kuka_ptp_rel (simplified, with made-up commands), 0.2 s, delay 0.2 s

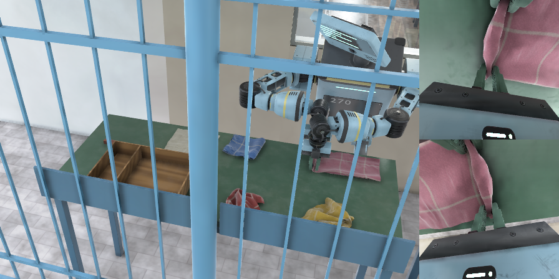R joints 117 39 -87 126 85 -89 85, 406 -125 14, 4 5 -100, 3 -100 -5, 15. L joints 117 -11 -85 60 84 -95 -107, 517 -118 13, -2 3 -100, -2 100 3, 15. Torso joints 342. Base. Camera 2028 -111 1170, -78 -24 -58, -29 96 0

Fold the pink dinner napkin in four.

R: PTP_REL {A1 -0.04, A2 -0.36, A3 0.06, A4 -0.14, A5 -0.08, A6 0.02, A7 0.45}
R: GRIP(0.0)
L: PTP_REL {A1 0.05, A2 0.36, A3 0.01, A4 0.46, A5 -0.06, A6 -0.12, A7 0.10}
L: GRIP(6.7)
